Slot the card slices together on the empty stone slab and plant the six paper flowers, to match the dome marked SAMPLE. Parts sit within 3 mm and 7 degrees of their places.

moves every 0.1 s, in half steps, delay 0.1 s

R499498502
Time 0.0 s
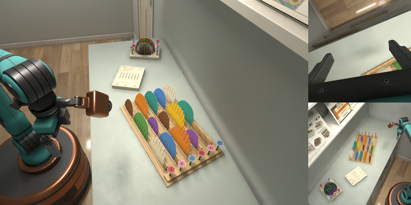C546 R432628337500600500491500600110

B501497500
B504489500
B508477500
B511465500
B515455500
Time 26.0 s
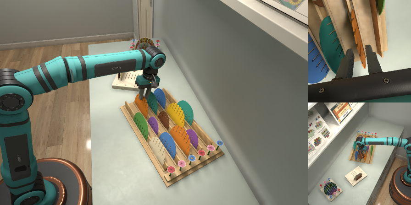C546 R490673431478597488416475453024

hold
hold
hold
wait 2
R502482499
R504464501
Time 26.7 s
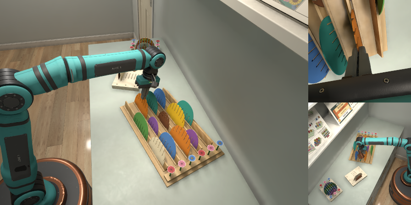C546 R490673431478597487416475453001

R510430506
R510404514
R499396542503508495500
R480408573504518493500
R459438604506528490500
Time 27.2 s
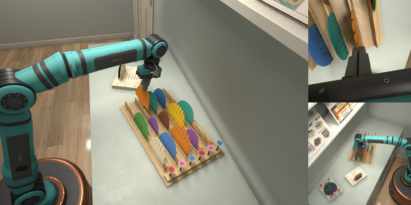C546 R491658435479597489414476454001

R443464622505532488500
R436488628505536486500
R431498630505538486500
R431504630505538486500
R429506630505538486500
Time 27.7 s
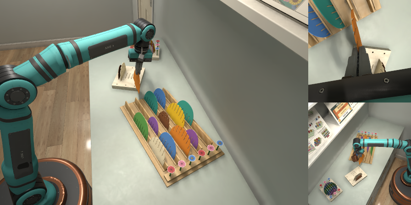C546 R480652459485599495404485475001

R431508630504538484500
R431510630504538484500
R430516628502536485500
R433524623503534487500
R440538609501530487500
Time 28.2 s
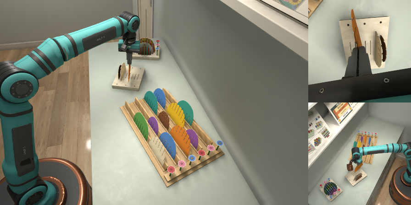C546 R467655485495600499400495501001

R451550587501524489500
R467550556500516494500
R481544530
hold
R496512501502500499500
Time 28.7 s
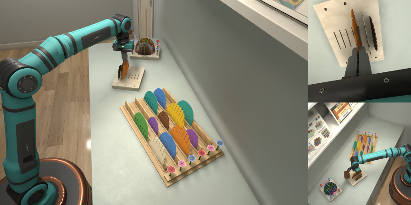C546 R459664500500600499401500514001

hold
hold
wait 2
R498500499
R498504499
R498508501
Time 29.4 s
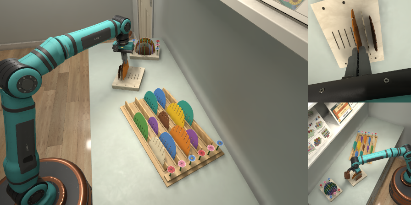C546 R459665500500600500401500514001

R500510500
R499512498
R499512498
R497510497
R498510499
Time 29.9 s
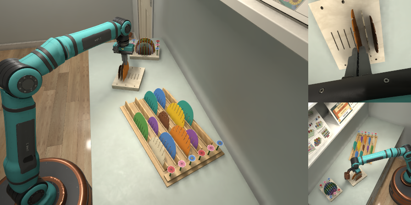C546 R459668500500600500401500514001

R498508499
hold
hold
R499500496500500500510
R499500498500500500508
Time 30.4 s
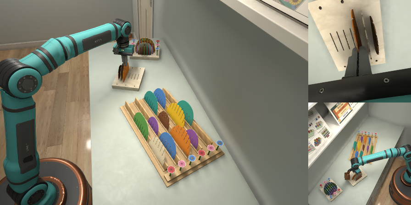C546 R459670500500600500401500514001

hold
R498496499
hold
hold
hold
